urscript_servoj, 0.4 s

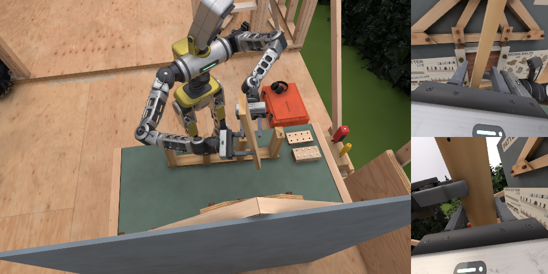R joints 68 52 -54 92 143 -16 -52, 607 -154 432, 64 74 20, 77 -61 -17, 63. L joints 122 6 -104 76 52 -29 63, 596 -152 485, 77 -61 -18, -64 -74 -20, 50. Torso joints 470. Base. Camera 941 -560 1317, -45 27 -85, 57 82 -4
servoj([1.1920, 0.9053, -0.9387, 1.6125, 2.4994, -0.2877, -0.9081]) # right
rq_move(108) # right
servoj([2.1339, 0.0995, -1.8175, 1.3344, 0.9068, -0.5023, 1.0921]) # left
rq_move(139) # left
set_torso([0.470])
set_base([0.000, 0.000, 0.0000])

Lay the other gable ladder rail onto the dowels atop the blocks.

servoj([1.1895, 0.9040, -0.9352, 1.6136, 2.5007, -0.2870, -0.9115]) # right
rq_move(145) # right
servoj([2.1092, 0.0389, -1.8286, 1.2294, 0.9432, -0.4663, 1.0446]) # left
